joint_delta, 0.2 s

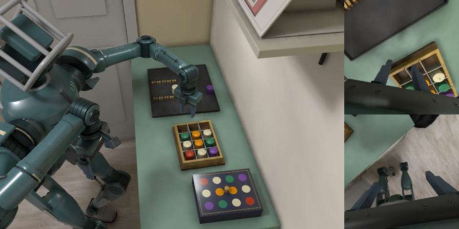R joints 126 45 -91 121 -56 97 -102, 319 -149 1094, 0 0 -100, 0 -100 0, 110. L joints 77 58 -73 98 84 -96 111, 473 307 906, 0 0 -100, 95 -31 0, 46. Torso joints 342. Base. Camera 712 -618 1865, -22 66 -71, 95 30 -1

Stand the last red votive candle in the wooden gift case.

R501500500499501501500500 L499576498487511511414500 T499 B500500500
